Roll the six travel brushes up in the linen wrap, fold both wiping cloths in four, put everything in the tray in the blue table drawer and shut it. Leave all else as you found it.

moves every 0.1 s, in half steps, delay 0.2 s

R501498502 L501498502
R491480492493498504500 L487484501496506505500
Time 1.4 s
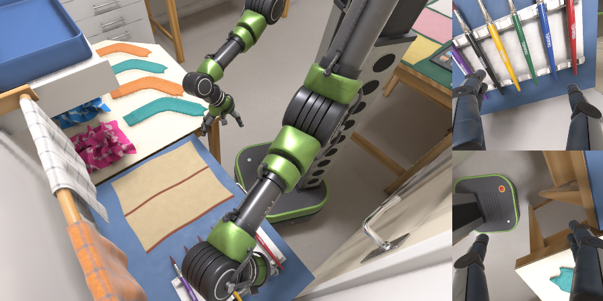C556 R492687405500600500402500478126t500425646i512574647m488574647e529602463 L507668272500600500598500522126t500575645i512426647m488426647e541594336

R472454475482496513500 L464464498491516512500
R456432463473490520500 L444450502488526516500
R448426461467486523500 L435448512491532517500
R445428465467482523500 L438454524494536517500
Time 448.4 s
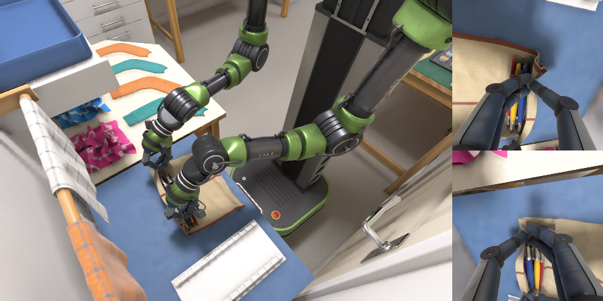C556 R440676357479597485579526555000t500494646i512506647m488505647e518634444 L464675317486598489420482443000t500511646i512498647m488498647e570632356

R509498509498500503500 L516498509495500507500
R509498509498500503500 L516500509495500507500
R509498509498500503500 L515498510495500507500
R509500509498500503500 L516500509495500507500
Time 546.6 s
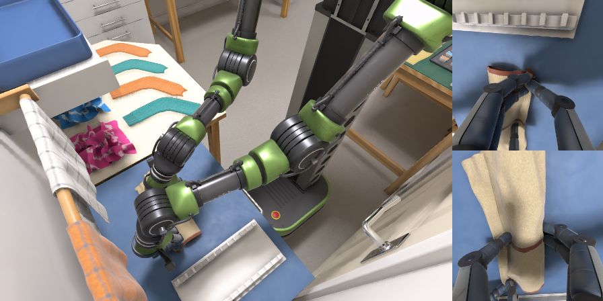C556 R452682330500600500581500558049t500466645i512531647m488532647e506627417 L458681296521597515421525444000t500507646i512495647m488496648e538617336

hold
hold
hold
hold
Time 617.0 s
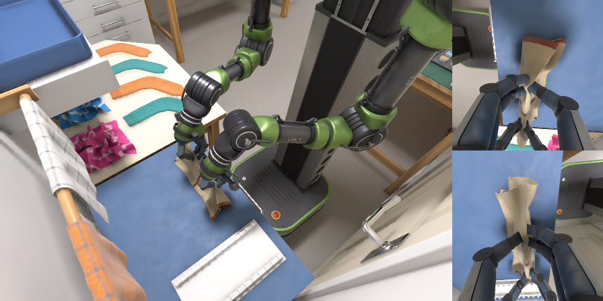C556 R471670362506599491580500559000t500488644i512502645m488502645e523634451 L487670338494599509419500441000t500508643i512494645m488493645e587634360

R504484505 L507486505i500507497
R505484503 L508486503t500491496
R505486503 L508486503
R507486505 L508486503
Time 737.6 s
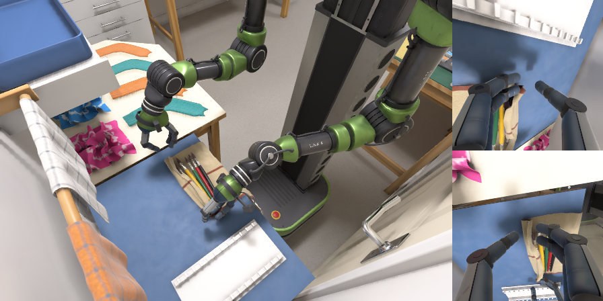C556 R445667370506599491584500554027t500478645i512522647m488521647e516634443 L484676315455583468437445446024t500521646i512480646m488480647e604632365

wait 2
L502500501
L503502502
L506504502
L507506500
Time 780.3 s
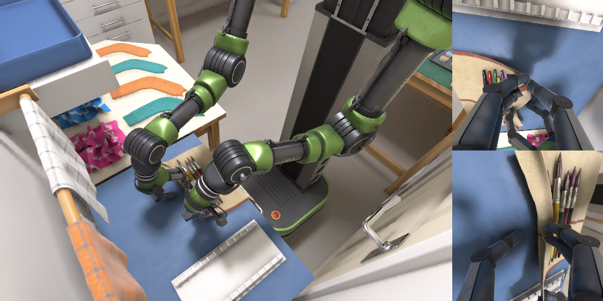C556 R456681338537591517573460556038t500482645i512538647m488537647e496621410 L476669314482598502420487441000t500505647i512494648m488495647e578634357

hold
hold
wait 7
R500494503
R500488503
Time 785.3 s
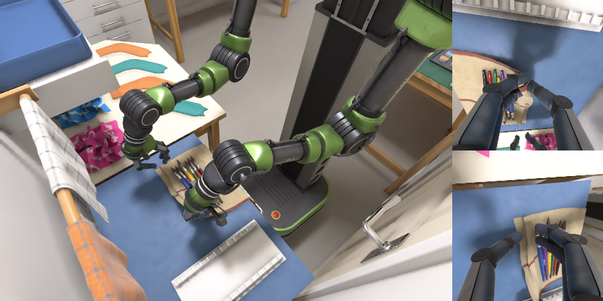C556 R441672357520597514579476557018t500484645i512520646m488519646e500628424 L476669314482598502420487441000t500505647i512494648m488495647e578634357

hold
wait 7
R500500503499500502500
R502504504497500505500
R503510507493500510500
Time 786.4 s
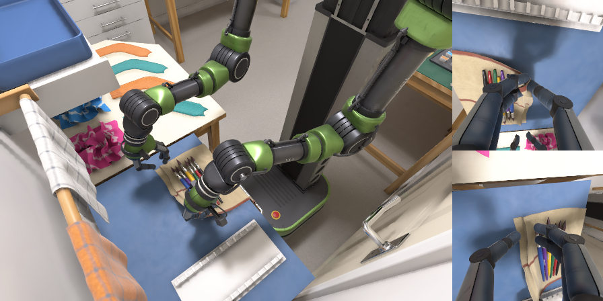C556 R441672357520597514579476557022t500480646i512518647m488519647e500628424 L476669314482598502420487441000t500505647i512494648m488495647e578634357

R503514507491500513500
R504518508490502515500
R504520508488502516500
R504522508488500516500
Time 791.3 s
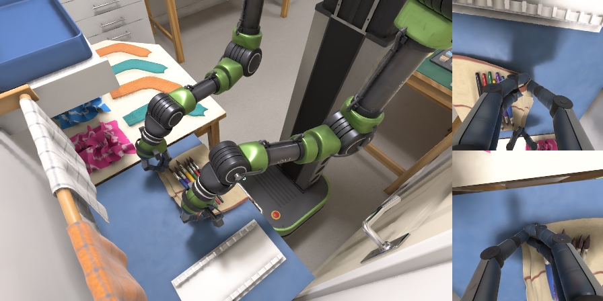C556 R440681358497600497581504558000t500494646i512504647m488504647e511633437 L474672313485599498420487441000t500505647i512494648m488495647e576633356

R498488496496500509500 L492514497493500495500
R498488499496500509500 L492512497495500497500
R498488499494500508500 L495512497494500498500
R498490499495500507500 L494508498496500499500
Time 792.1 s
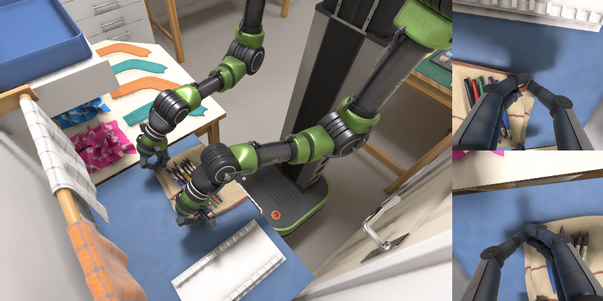C556 R439678357489599492581514557000t500494646i512504647m488504647e513633439 L471676312488599492420486442000t500505647i512494648m488495647e573633355

hold
hold
L502498501
hold
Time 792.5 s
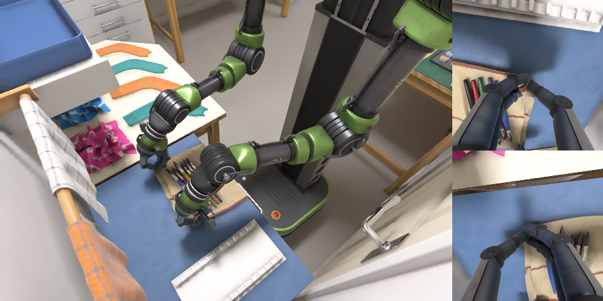C556 R439678357488599492581514557000t500494646i512504647m488504647e514633439 L471676312489599492420486442000t500505647i512494648m488495647e573633355

hold
hold
hold
hold
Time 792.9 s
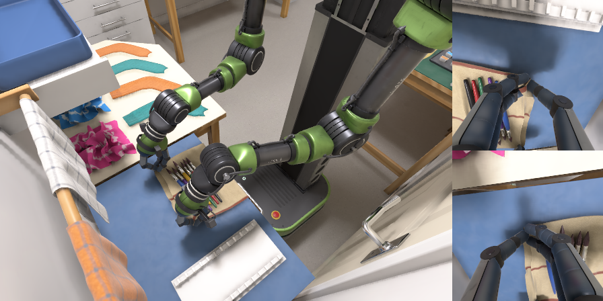C556 R439678357488599492581514557000t500494646i512504647m488504647e514633439 L471676312489599492420486442000t500505647i512494648m488495647e573633355

hold
hold
hold
hold
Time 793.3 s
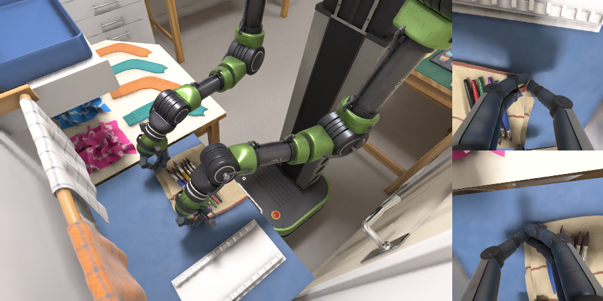C556 R439678357488599492581514557000t500494646i512504647m488504647e514633439 L471676312489599492420486442000t500505647i512494648m488495647e573633355

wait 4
R500498500
R498498499 L500498500
R497498498 L497500498
R493498495 L492500494
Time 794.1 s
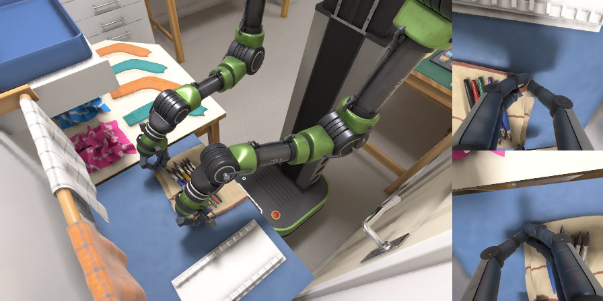C556 R439678357488599492581514557000t500494646i512504647m488504647e514633439 L471676312489599492420486442000t500505647i512494648m488495647e573633355

R489500495 L489500492
R487500494 L487500491
R486500492 L485500490
R484498491 L485500487
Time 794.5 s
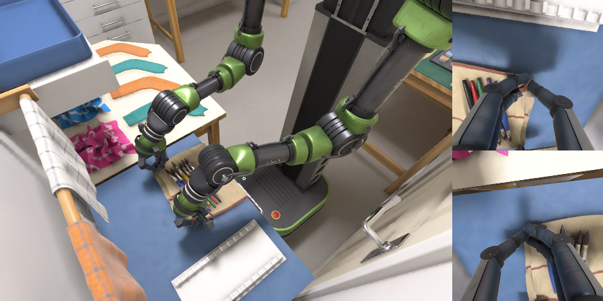C556 R437678356488599492581514557000t500494646i512504647m488504647e512633438 L470676311489599492420486442000t500505647i512494648m488495647e571633355

R484498491 L485500487
R487500491 L485500487
R487500491 L484500488
R485498490 L485500490
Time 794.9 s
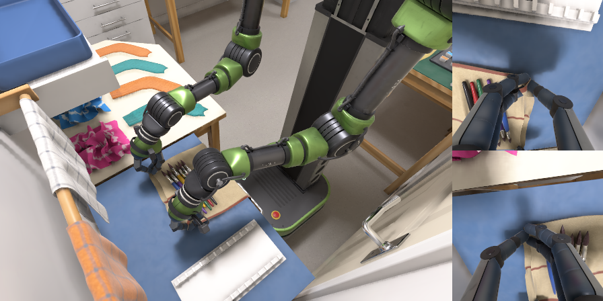C556 R434678355488599492581514557000t500494646i512504647m488504647e510632436 L467677308489599492420487442000t500505647i512494648m488495647e568632353

R484498491 L485500490
R486498492 L484500488
R486500492 L485500487
R485498490 L486500488
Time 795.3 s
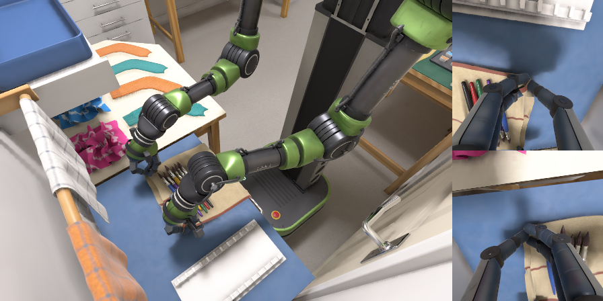C556 R432678353488599492581514557000t500494646i512504647m488504647e508632433 L464677306489599492420487442000t500505647i512494648m488495647e565631352

R485498490 L485500490
R487498491 L484500488
R486500492 L484500488
R484498491 L484500488
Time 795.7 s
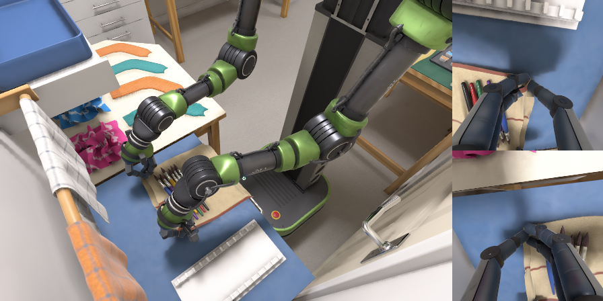C556 R428678351488599492581514558000t500494646i512504647m488504647e505631430 L461677304489599492420486442000t500505647i512494648m488495647e561630350

R484500491 L485500490
R486500492 L485500490
R489498492 L487500491
R492498494 L489498492
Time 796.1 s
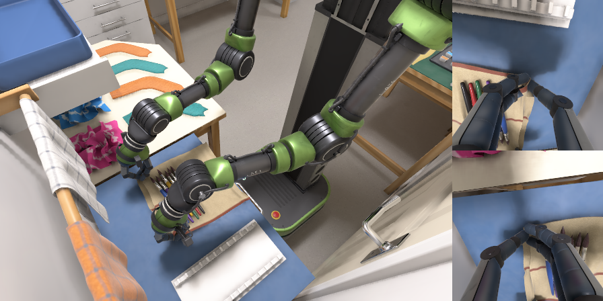C556 R426678349489599492581514557000t500494646i512504647m488504647e504630429 L458678301489599492420486442000t500505647i512494648m488495647e558629349

R493498495 L495500494
hold
hold
hold
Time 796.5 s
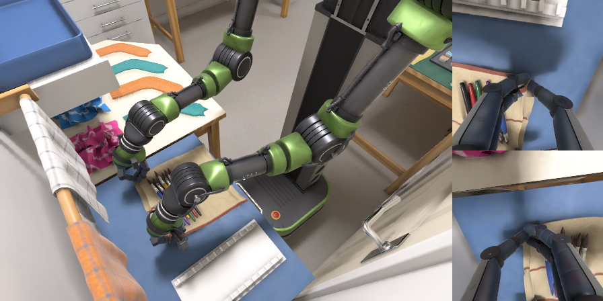C556 R423678348488599492581514557000t500494646i512504647m488504647e502629427 L455678300489599492420487442000t500505647i512494648m488495647e556628347

hold
R503496502 L502496501
R503494502501500498500 L503494502501500498500
R507490505 L507490505
R507486505502500497500 L510486507502500497500
R510484507502500497500 L511484508502500497500
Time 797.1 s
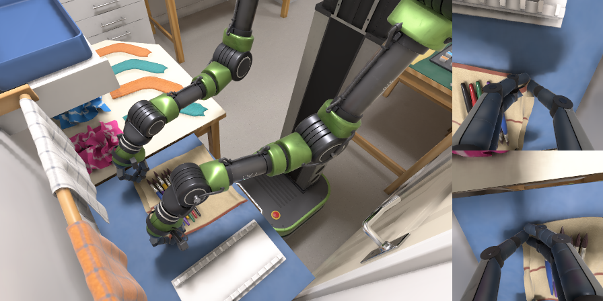C556 R424678348489599492581514558000t500494646i512504647m488503647e502629427 L456678300489599492420487442000t500505647i512494648m488495647e556628347

R510482507502500497500 L511482508502500497500
R510482507502500497500 L511482508502500497500
R510482507503500495500 L513482509503500495500
R510484507 L513484509
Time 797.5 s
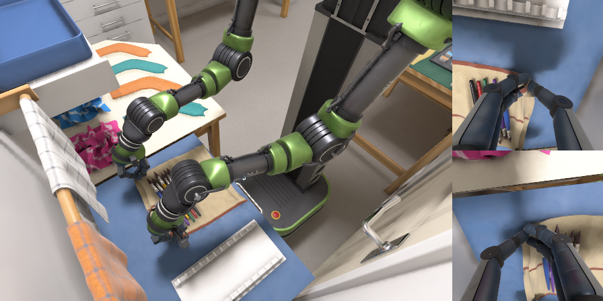C556 R425675349491599493581512558000t500494646i512504647m488503647e502629427 L457675301491599494419489442000t500505647i512494648m488495647e556628348

R510484507502500497500 L513484509502500497500
R511486508 L513486509502500497500
R513484509501500498500 L513484509
R515488510501500498500 L515486510
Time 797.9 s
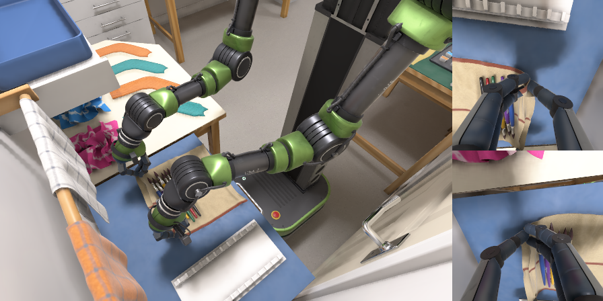C556 R426673350493600495581509558000t500494646i512504647m488503647e502629427 L459673302493600495419492442000t500505647i512495648m488495647e557629348

R515488510501500498500 L516488512501500498500
R515490510 L516488512
R515488510 L516490512
R515488510 L516490512
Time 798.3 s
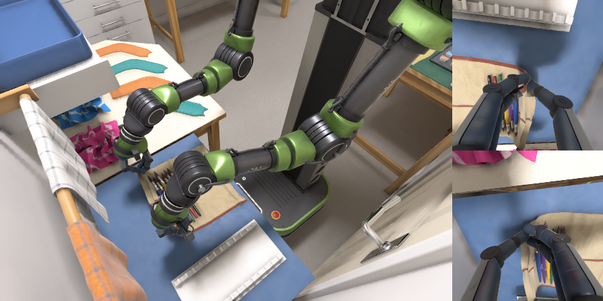C556 R429671351494600495581508558000t500494646i512504647m488503647e503630428 L462670304494600496419493442000t500505647i512495647m488495647e558629349

R515490510 L518490513
R515490510 L516490512
R515492510 L515490510
R511492508 L511492508
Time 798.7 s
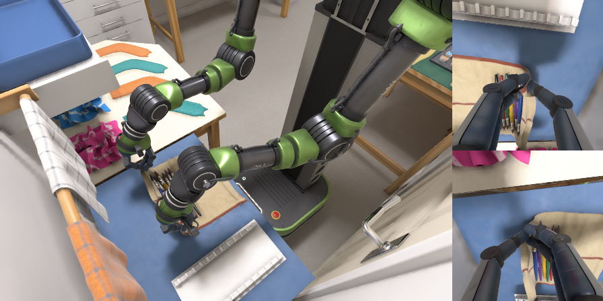C556 R431669353494600495581508558000t500494646i512504647m488503647e505631430 L465668306495600497419494442000t500505647i512495647m488495647e561630350

R508494506 L510494507
hold
hold
hold
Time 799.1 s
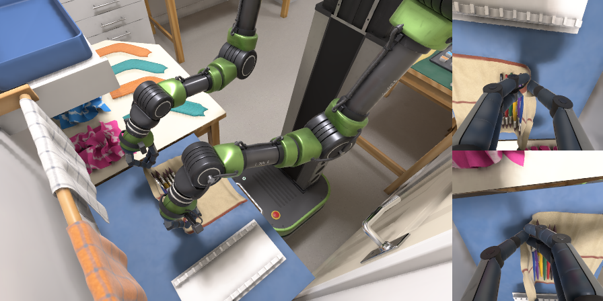C556 R433668354494600496581507558000t500494646i512504647m488503647e506631431 L467667308495600497419494442000t500505647i512495647m488495647e563631351

hold
hold
hold
hold
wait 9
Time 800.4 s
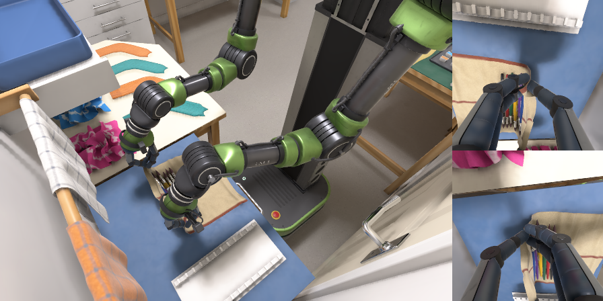C556 R433668354494600496581507558000t500494646i512504647m488503647e506631431 L467667308495600497419494442000t500505647i512495647m488495647e563631351

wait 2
L503498502
R503496502
R505496503 L505496503
R507494505 L507494505
R508494506 L508494506
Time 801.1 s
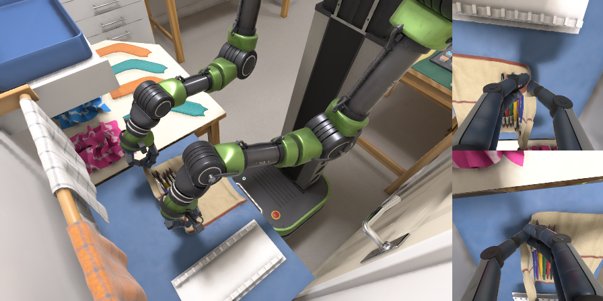C556 R433667355494600496581507558000t500494646i512504647m488503647e506631431 L467667308495600497419494442000t500505647i512495647m488495647e563631351

R510494507 L508494506
R510494507 L508492506
R508494506 L508492506
R508492506 L508494506
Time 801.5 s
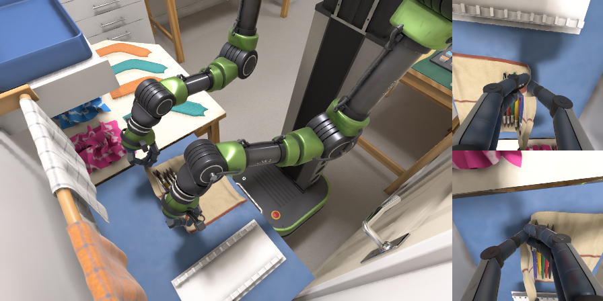C556 R434667355494600496581507558000t500494646i512504647m488503647e507631432 L468666309495600497419494442000t500505647i512495647m488495647e564631351

R508494506 L508494506
R508494506 L508494506
R508494506 L508492506
R508492506 L508494506
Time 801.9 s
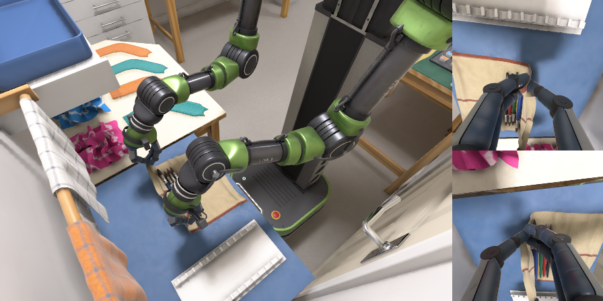C556 R436666356494600496581507558000t500494646i512504647m488503647e508632433 L469666309495600497419494442000t500505647i512495647m488495647e565631352

R508492506 L508494506
R508494506 L508494506
R508496506 L508494506
R507496505 L507494505
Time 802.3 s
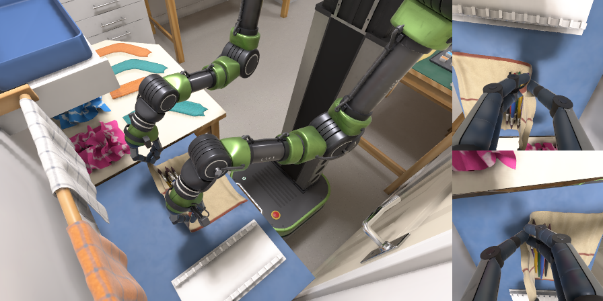C556 R437664357494600496581507558000t500494646i512504647m488503647e509632434 L470665310495600497419494442000t500505647i512495647m488495647e566632352

R506496502 L505496503
hold
hold
R502498501
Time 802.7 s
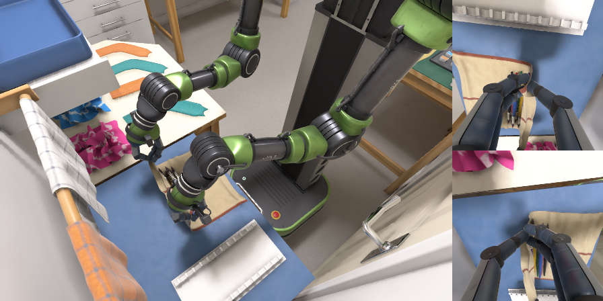C556 R438664358494600496581507558000t500494646i512504647m488503647e509632434 L471664311495600497419494442000t500505647i512495647m488495647e567632353

hold
hold
hold
hold
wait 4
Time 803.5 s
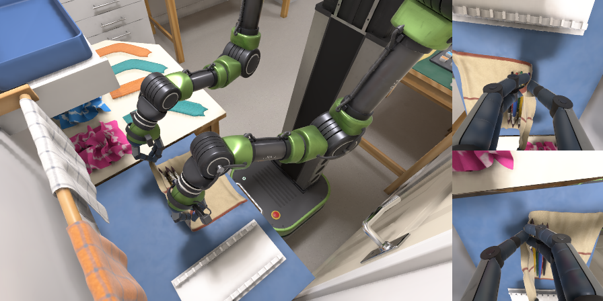C556 R438664358494600496581507558000t500494646i512504647m488503647e509632434 L471664311495600497419494442000t500505647i512495647m488495647e567632353

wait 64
R503498502 L503498502
R505498503 L505498503
R507498505 L508498506
R508498506 L510498507
R510496507 L510496507
R511496508 L510496507
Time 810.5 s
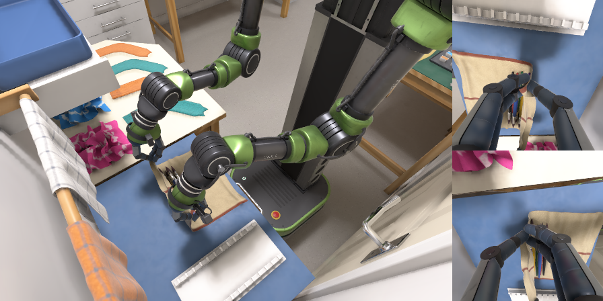C556 R438664358494600496581507558000t500494646i512504647m488503647e510632435 L472664311495600497419494442000t500505647i512495647m488495647e567632353

R511496508 L510496507
R510498507 L510498507
R508498506 L508498506
R507498505 L507498505
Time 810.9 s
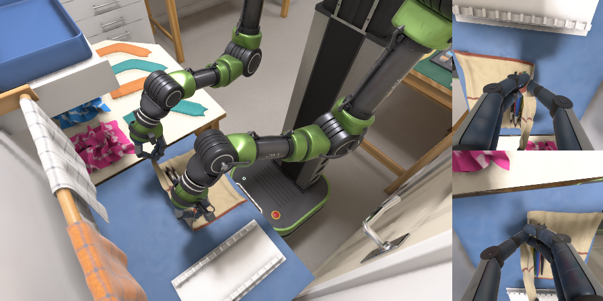C556 R440664359494600496581507558000t500494646i512504647m488503647e511632436 L473663312495600497419494442000t500505647i512495647m488495647e569632354

hold
hold
hold
hold
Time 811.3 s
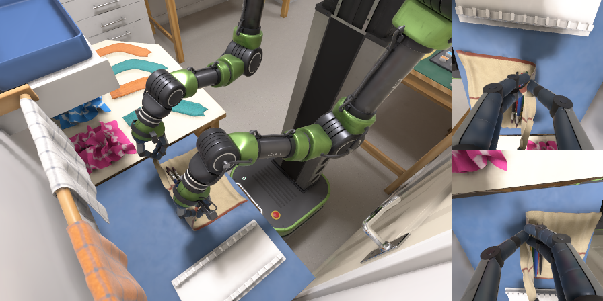C556 R441663360494600496581507558000t500494646i512504647m488503647e512633437 L474663313495600497419494442000t500505647i512495647m488495647e570632354

hold
hold
hold
hold
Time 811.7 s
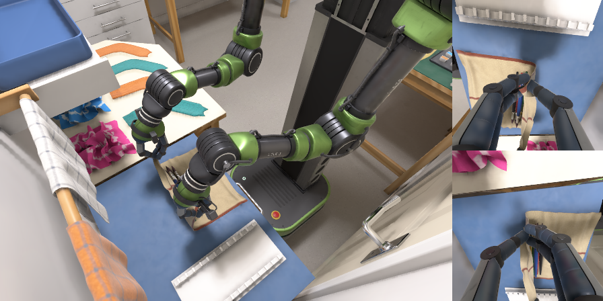C556 R441663360494600496581507558000t500494646i512504647m488503647e511633437 L474663313495600497419494442000t500505647i512495647m488495647e570632354

hold
hold
hold
hold
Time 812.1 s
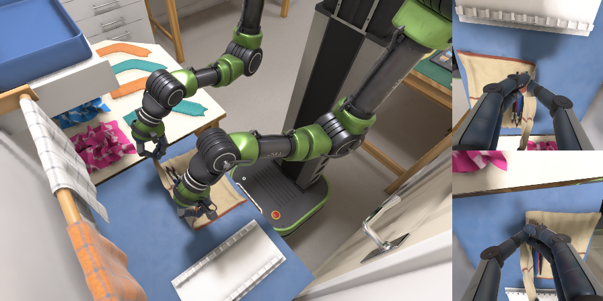C556 R441663360494600496581507558000t500494646i512504647m488503647e511633437 L474663313495600497419494442000t500505647i512495647m488495647e570632354

hold
hold
hold
hold
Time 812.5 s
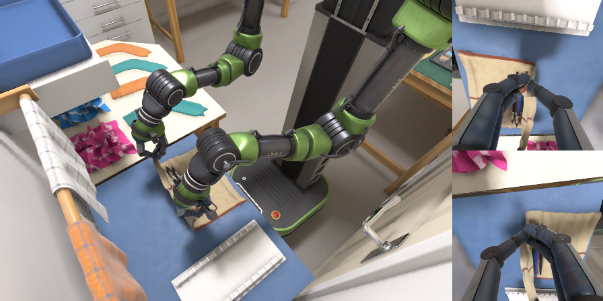C556 R441663360494600496581507558000t500494646i512504647m488503647e511633437 L474663313495600497419494442000t500505647i512495647m488495647e570632354

hold
hold
hold
hold
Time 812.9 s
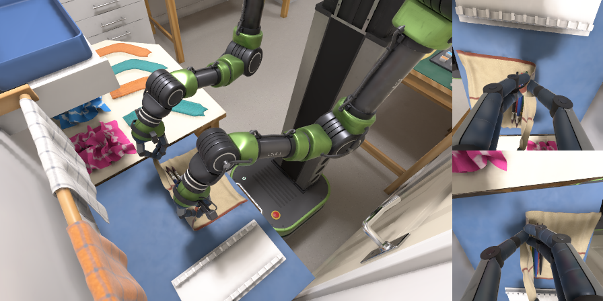C556 R441663360494600496581507558000t500494646i512504647m488503647e511633437 L474663313495600497419494442000t500505647i512495647m488495647e570632354

hold
hold
hold
hold
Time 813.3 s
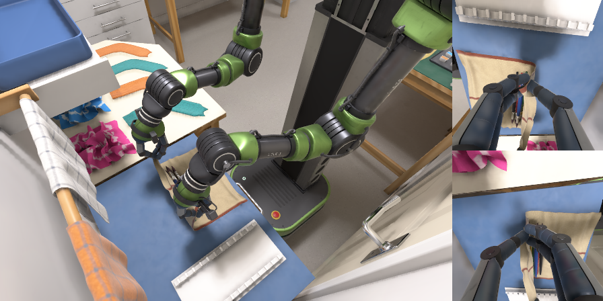C556 R441663360494600496581507558000t500494646i512504647m488503647e511633437 L474663313495600497419494442000t500505647i512495647m488495647e570632354

hold
hold
hold
hold
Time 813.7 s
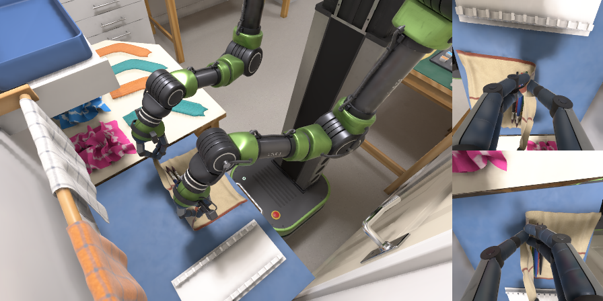C556 R441663360494600496581507558000t500494646i512504647m488503647e511633437 L474663313495600497419494442000t500505647i512495647m488495647e570632354

hold
hold
hold
hold
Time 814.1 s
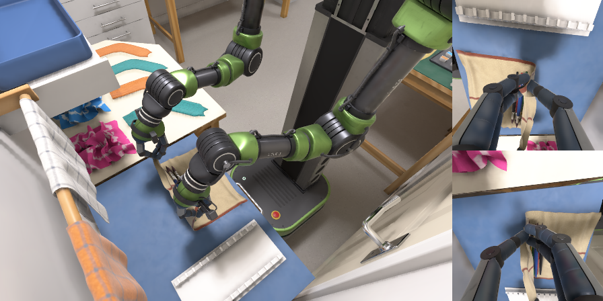C556 R441663360494600496581507558000t500494646i512504647m488503647e511633437 L474663313495600497419494442000t500505647i512495647m488495647e570632354

hold
hold
hold
hold
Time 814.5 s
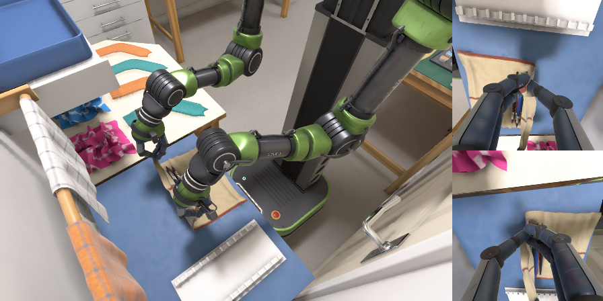C556 R441663360494600496581507558000t500494646i512504647m488503647e511633437 L474663313495600497419494442000t500505647i512495647m488495647e570632354

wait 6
L502498501
L502496501
R502496501 L502494501
R502494501 L502494501
R502492501 L502492501
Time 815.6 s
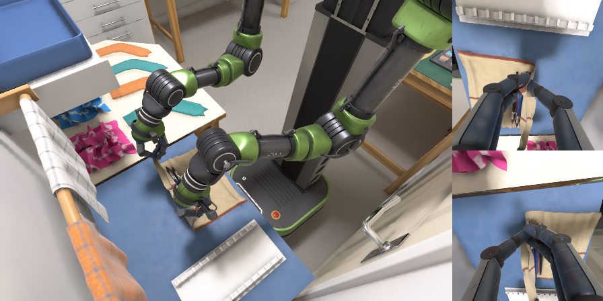C556 R441663360494600496581507558000t500494646i512504647m488503647e511633437 L474663313495600497419494442000t500505647i512495647m488495647e570632354

R502492501 L502492501
R502492501 L502492501
R502492501 L502494501
L502494501
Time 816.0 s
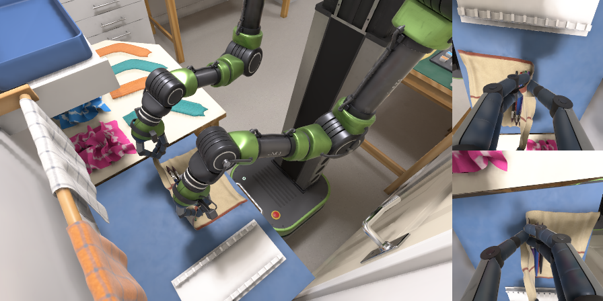C556 R441662360494600496581507558000t500494646i512504647m488503647e511633437 L474662313495600497419494442000t500505647i512495647m488495647e569632354

R502494501
hold
hold
hold
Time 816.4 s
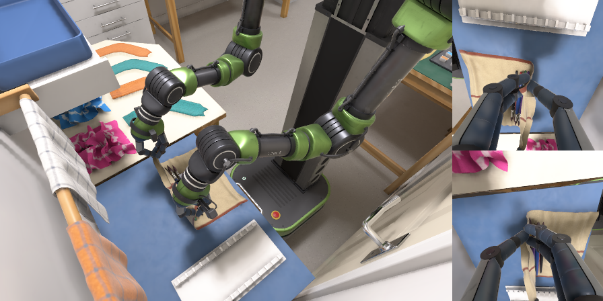C556 R441661360494600496581507558000t500494646i512504647m488503647e511633436 L474661313495600497419494442000t500505647i512495647m488495647e569632354

hold
hold
hold
hold
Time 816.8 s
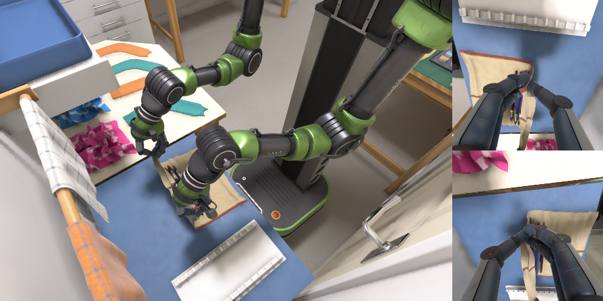C556 R441661360494600496581507558000t500494646i512504647m488503647e511633436 L474661313495600497419494442000t500505647i512495647m488495647e569632354

hold
hold
hold
hold
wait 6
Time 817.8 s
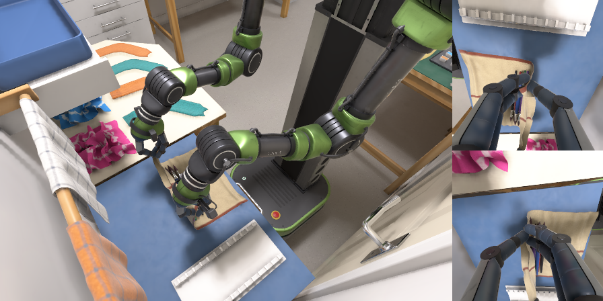C556 R441661360494600496581507558000t500494646i512504647m488503647e511633436 L474661313495600497419494442000t500505647i512495647m488495647e569632354

hold
R503500502499500502500 L505500503498500503500
R507502505497500505500 L507502505497500505500
R511504508494500508500 L511504508494500508500
R515506510493500510500 L515506510493500510500
R518508513492500511500 L518508513492500511500
R520508514491500513500 L520510514491500513500
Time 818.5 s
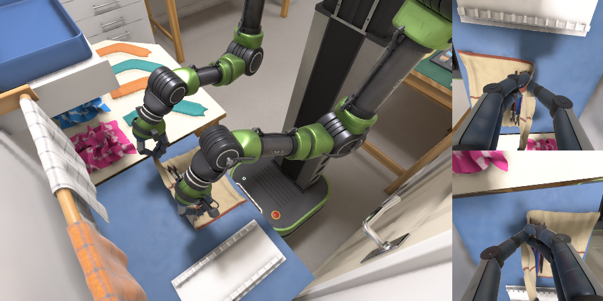C556 R442662361491599493581511558000t500494646i512504647m488503647e514633440 L475662314491599494419490442000t500505647i512495647m488495647e573633356

R520510514491500513500 L521512512491500513500
R518510513491500513500 L518512513491500513500
R518514513491500513500 L516512512491500513500
R516514512491500513500 L516514512491500513500
